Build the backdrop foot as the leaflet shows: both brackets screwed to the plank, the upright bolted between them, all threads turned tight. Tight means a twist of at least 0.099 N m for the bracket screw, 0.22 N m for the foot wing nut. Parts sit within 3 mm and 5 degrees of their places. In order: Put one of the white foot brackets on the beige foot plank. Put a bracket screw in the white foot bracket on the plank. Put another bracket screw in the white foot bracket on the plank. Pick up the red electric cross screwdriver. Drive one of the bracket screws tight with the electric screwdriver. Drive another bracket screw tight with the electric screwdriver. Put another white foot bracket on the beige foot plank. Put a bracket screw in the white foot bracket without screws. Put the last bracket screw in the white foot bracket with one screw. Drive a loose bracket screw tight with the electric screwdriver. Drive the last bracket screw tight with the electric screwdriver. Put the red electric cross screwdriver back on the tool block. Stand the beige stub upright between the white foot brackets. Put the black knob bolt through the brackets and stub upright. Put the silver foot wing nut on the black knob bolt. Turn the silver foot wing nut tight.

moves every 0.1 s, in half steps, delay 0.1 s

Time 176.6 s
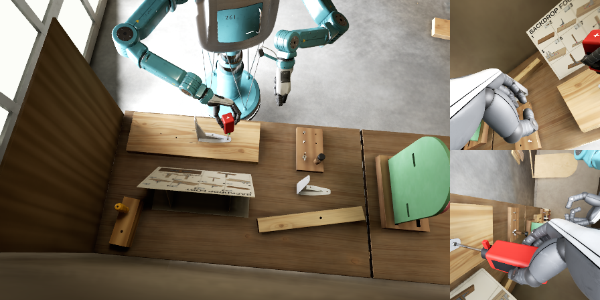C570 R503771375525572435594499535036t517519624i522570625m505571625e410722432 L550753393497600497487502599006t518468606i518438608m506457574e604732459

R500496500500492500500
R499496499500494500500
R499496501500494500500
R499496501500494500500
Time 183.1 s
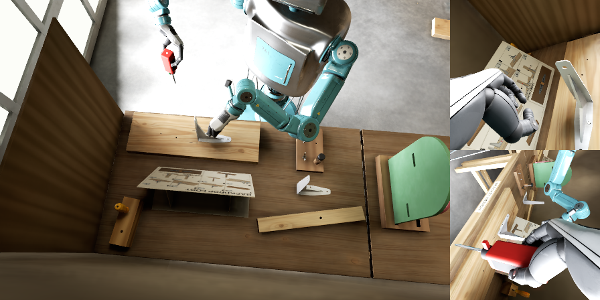C570 R442759438467572439588499452036t516519624i522570625m505571625e454730544 L494766363496600501572502569006t518468606i518438608m506457574e573757363

hold
L501500501
hold
hold
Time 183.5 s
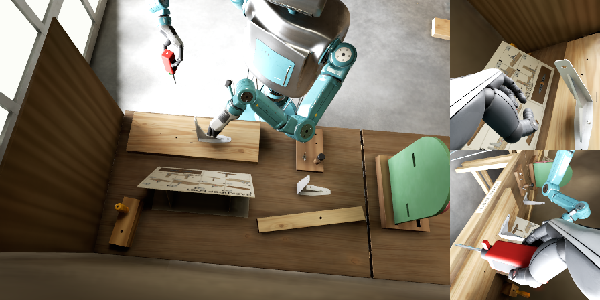C570 R442759438468572439588499452036t516519624i522570625m505571625e454730545 L494766364496600500572503569006t518468606i518438608m506457574e571760364

Lt500502503i499497504m500500502
Lt500512512i498486514m499498517
Lt500525518i500470518m498479540
Lt500536514i500463511m497455547
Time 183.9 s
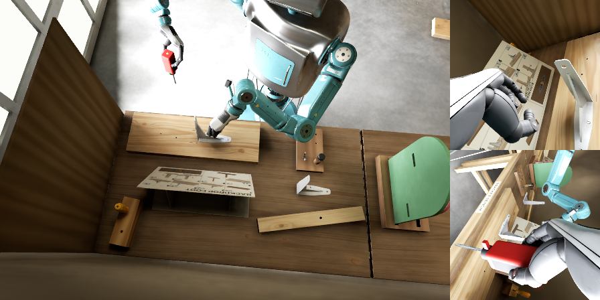C570 R442759438468572439588499452036t516519624i522570625m505571625e454730545 L494766364496600500572502569010t518471610i517434613m506457578e571760364

Lt500531506i501472502m499445534
Lt497521499i504488499m500457513
Lt497510498i504494499m501476501
Lm500489499
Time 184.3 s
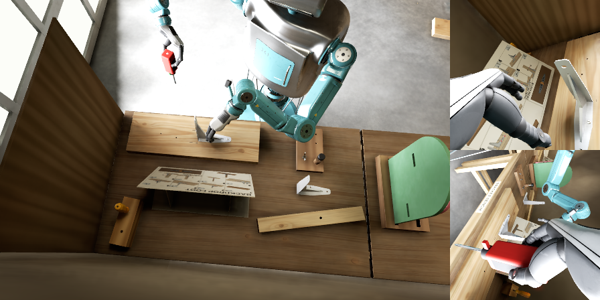C570 R442759438468572439588499452036t516519624i522570625m505571625e454730545 L494766364496600500572502569095t517509624i519397625m504401626e571760364

hold
hold
L527508496496514501500t500496501i500501500m500500499
L554516488493528501500t500488502i500507502m500506500
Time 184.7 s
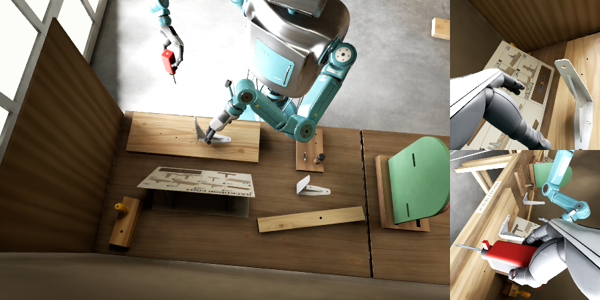C570 R442759438468572439588499452036t516519624i522570625m505571625e454730545 L494766364496600500572502569096t515512623i521394624m504394626e571760364

L569520484493534501500t500483501i500512501m500512500
L571520486492536503500t500485501i500514501m500512500
L572522487492538503500t500489500i500511500m500512500
L571522486492538503500t500489500i500510500m500512500
